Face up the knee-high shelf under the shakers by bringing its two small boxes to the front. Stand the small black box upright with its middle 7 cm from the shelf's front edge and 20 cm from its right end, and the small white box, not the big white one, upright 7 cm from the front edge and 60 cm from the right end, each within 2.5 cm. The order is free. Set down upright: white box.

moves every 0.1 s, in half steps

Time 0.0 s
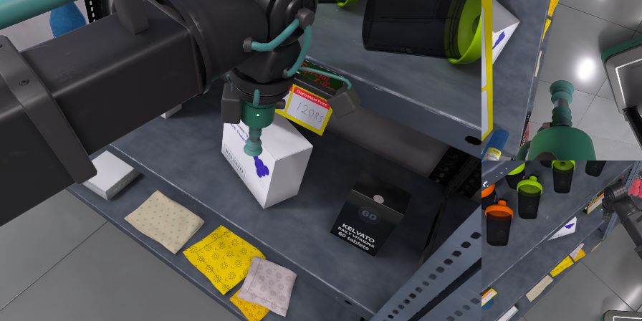C545 R512582335504600503492504400040e491538318

hold
R500504500
R500516500e500516500
R500532500e500532500
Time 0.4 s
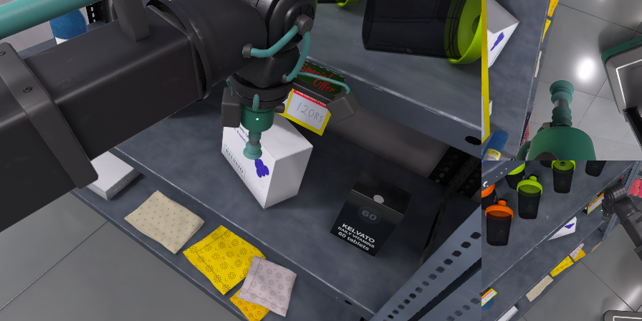C545 R512584335504600503492504400040e491539318

R500548500e500546498
R500550500e500550500
R500546500e500546500
R500546500e500546500
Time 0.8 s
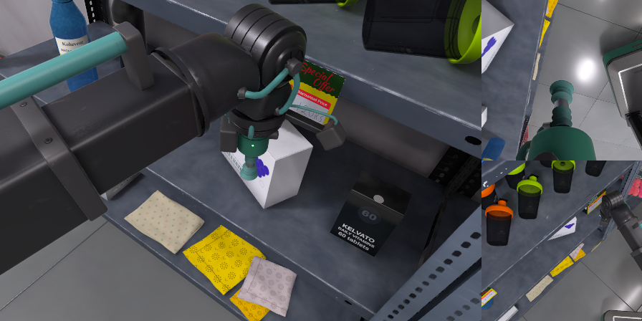C545 R512594335504600503492504400040e491549318

R500544500e500544500
R500542500e500542500
R500540500e500540500
R500532500e500534500
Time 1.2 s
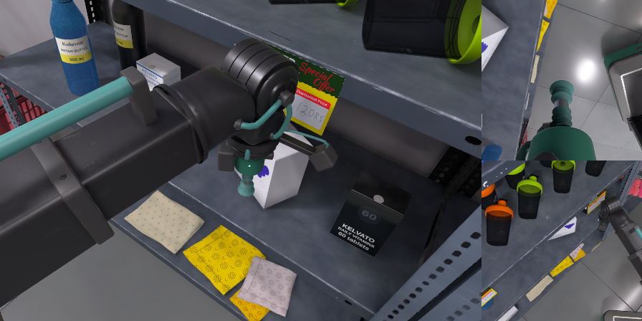C545 R512602335504600503492504400040e491558318

R500518500e500520500
hold
hold
hold
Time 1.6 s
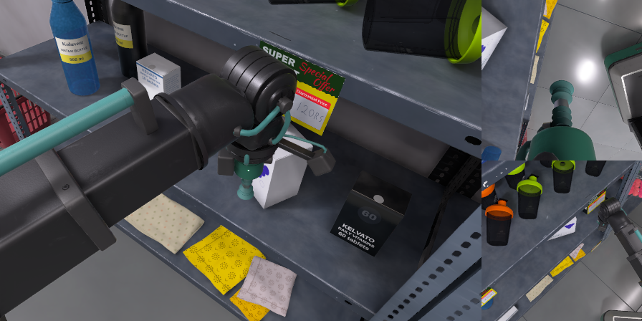C545 R512604336504600503492504400040e491560318

hold
R489504504501498496500
R472510514504496491500
R449516529507492482500
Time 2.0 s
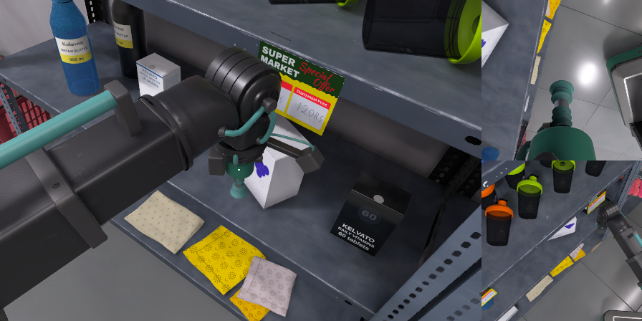C545 R509605337507600505494505400040e487561318

R431520543511486475500
R421524553514484470500
R424524559514484468500
R427524562513482467500
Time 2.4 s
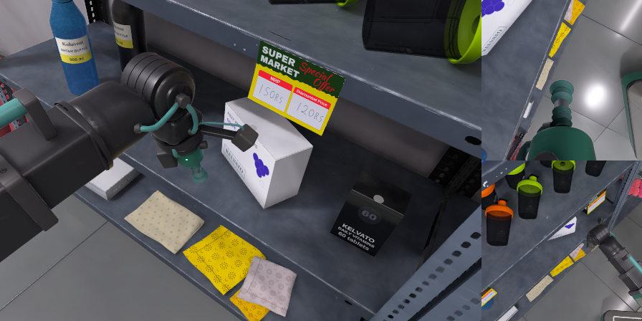C545 R492610349528595516508514401040e466567322

R431520561515482466500
R437520560516482468500
R439520562516484468500
R442520563513484467500
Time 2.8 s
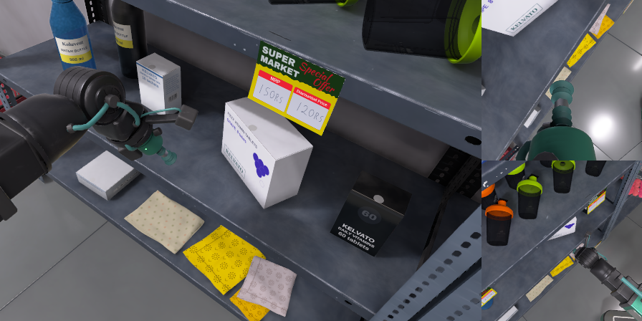C545 R479615362547583530524520405040e446575326

R446518562513482467500
R450518562514482468500
R450518562516484468500
R450520564516484468500
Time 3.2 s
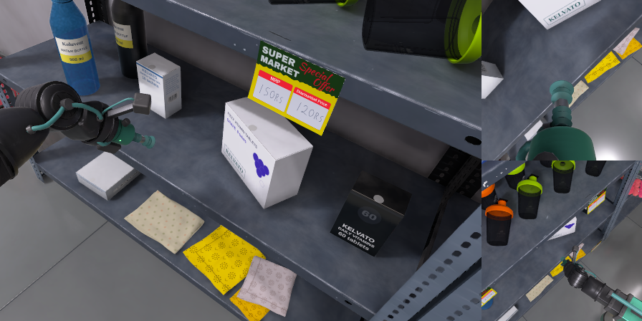C545 R468619375561566544541522411040e431585330

R450520566514482468500
R455518567514482468500
R456518571513482467500
R456518571513482467500
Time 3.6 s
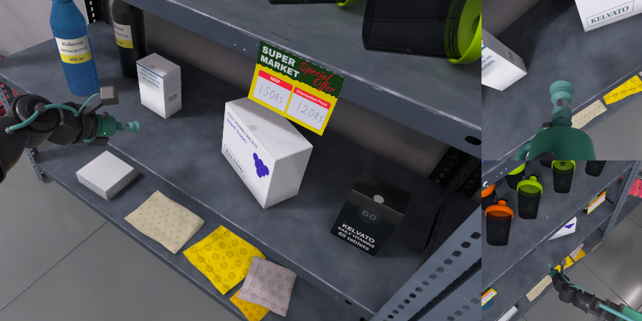C545 R458623390568546558556518419040e420596337

R456520575515482466500
R459520578516482468500
R462520582514482468500
R465520587513484467500
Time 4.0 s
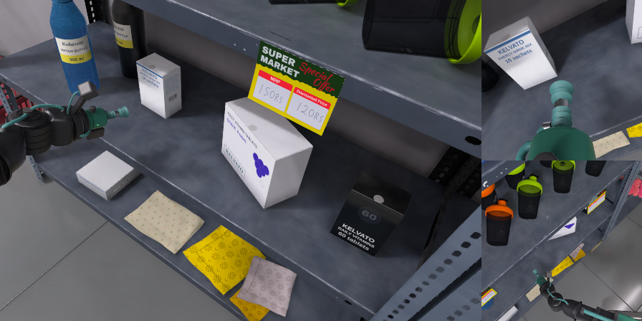C545 R450627407568523570570511429040e413609347

R472522590513484467500
R483524594514484468500
R497522591513484473500
R506516568508490482500
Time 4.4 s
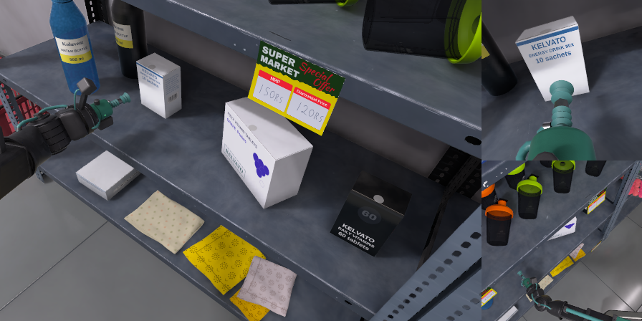C545 R447632426562502578578501438040e412622363

R511510541504496491500
R510502516
hold
hold
R500500500
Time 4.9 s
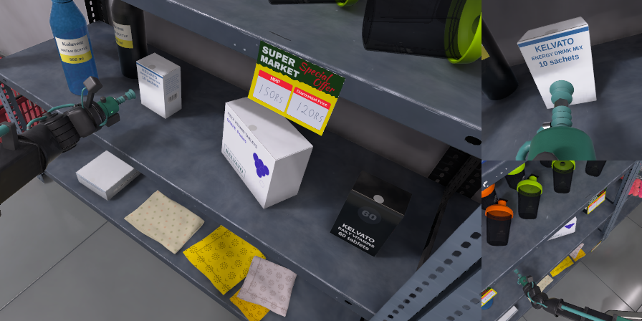C545 R449633429562500579579500438040e414625368

R500500502
R506502511
R515506521500500500460
R526508535
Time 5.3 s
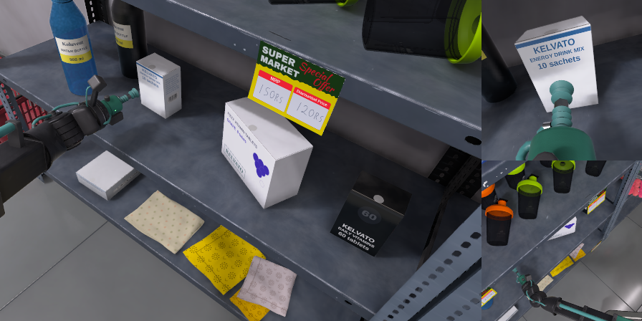C545 R451633432562500579579500438040e415626370

R533508542
R531506539
R523502530
R517500521
